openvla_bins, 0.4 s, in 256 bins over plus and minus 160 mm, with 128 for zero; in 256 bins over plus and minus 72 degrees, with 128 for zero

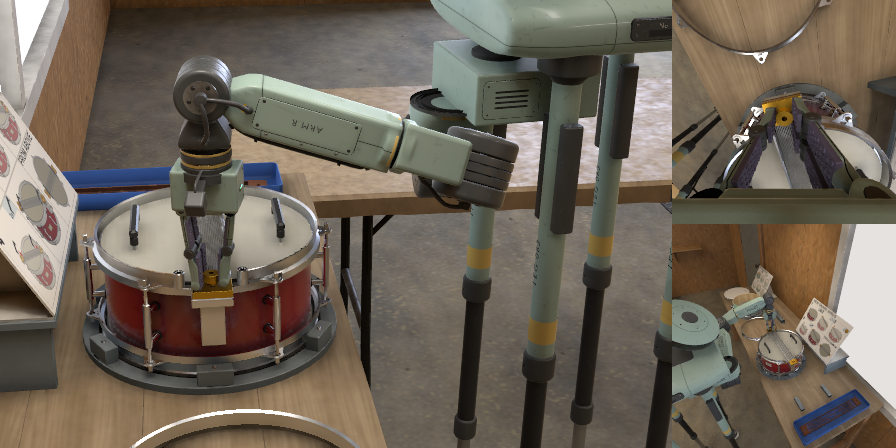R -161 61 1450, -1 91 42, -100 -4 8, 19. Base. Camera 1658, 1 -91 -41

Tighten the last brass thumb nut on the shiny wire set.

128 128 128 127 203 162 26 128 128 128
